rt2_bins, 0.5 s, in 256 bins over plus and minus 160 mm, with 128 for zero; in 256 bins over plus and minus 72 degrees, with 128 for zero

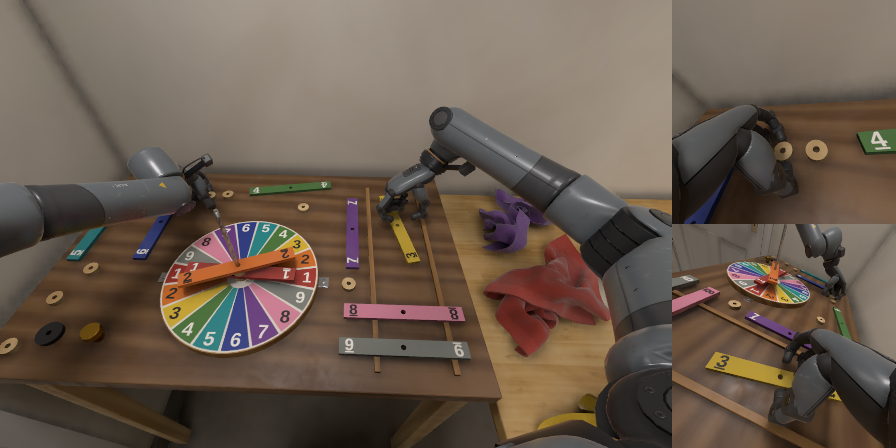R 572 -278 22, -28 3 -96, 25 97 -4, 24, tips 18 19 108, 26 74 109, 6 43 75, -13 40 67. L 781 176 -2, 6 -30 -95, -96 -29 4, 17, tips 18 -23 107, 26 -69 109, 6 -44 75, -13 -40 67. Base. Camera 128 -18 525, 67 -15 -72, -22 -98 0

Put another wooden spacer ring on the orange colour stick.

0 128 128 128 128 128 128 192 128 128 128 128 128 128 128 128 128 128 128 128 128 128 129 128 128 128 255 128 122 127 127 137 126 128 128 124 128 128 124 128 128 128
